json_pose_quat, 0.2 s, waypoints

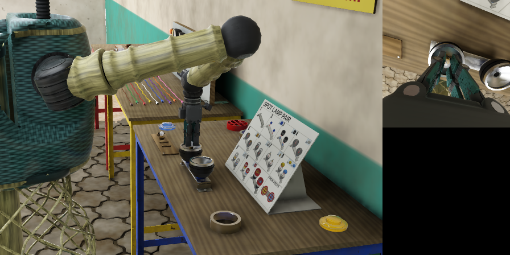R 563 1 116, 1 1 -100, -11 -99 -1, 13. Base. Camera -111 -1659 751, 36 88 -31, 93 -37 3
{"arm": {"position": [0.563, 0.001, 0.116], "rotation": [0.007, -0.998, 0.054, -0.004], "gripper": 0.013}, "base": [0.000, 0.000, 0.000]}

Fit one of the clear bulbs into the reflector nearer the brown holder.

{"arm": {"position": [0.563, 0.001, 0.102], "rotation": [0.004, -0.998, 0.055, -0.007], "gripper": 0.009}, "base": [0.000, 0.000, -0.001]}
